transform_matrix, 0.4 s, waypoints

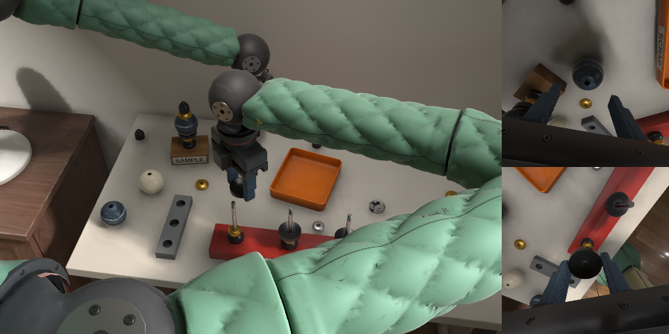R 557 -208 179, 0 0 -100, -63 -78 0, 44. L 776 -116 87, -20 17 -97, -63 -78 0, 70. Base. Camera -78 -430 913, 67 21 -71, 28 -96 -2
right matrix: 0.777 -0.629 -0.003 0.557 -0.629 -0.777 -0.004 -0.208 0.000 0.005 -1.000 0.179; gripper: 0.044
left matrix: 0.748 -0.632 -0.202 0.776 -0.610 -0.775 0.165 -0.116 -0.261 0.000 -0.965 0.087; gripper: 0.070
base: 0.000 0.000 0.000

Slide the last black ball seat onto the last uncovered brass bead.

right matrix: 0.777 -0.629 -0.003 0.543 -0.629 -0.777 -0.004 -0.199 0.000 0.005 -1.000 0.175; gripper: 0.034
left matrix: 0.748 -0.632 -0.202 0.776 -0.610 -0.775 0.165 -0.116 -0.261 -0.001 -0.965 0.086
